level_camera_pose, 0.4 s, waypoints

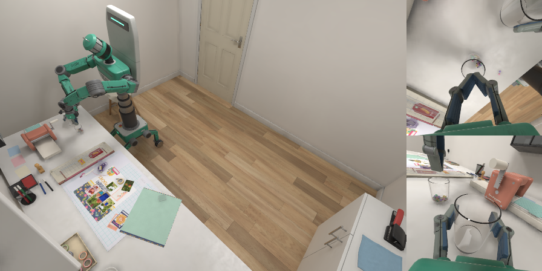R -1088 1296 1312, 9 18 -98, -100 0 -9, 64. L -968 1249 1220, 0 100 0, -15 0 99, 0. Base. Camera 2104, 5 73 68, 100 -7 0
R228824578509518402400500491064 L258812555500600500485500599000 B500500500

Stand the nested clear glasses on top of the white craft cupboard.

R228824578509517402400500491050 L258812554500600500491500600000
